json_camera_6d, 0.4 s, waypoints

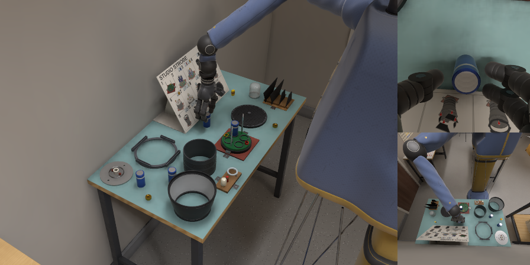R 39 -88 2019, 0 76 65, -52 55 -65, 50, tips 0 -37 177, 15 36 178, -15 36 178. Base. Camera 2070, 0 -76 -65
{"arm": {"position": [0.039, -0.088, 2.019], "rotation": [0.852, 0.338, -0.401, -0.524, 0.551, -0.650], "gripper": 0.050, "thumb": [0.000, -0.037, 0.177], "index": [0.015, 0.036, 0.178], "middle": [-0.015, 0.036, 0.178]}, "base": [0.000, 0.000, 0.000]}

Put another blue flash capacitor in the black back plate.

{"arm": {"position": [0.040, -0.087, 2.019], "rotation": [0.852, 0.340, -0.398, -0.524, 0.551, -0.650], "gripper": 0.046, "thumb": [0.000, -0.033, 0.177], "index": [0.015, 0.032, 0.178], "middle": [-0.015, 0.031, 0.178]}, "base": [0.000, 0.000, 0.000]}
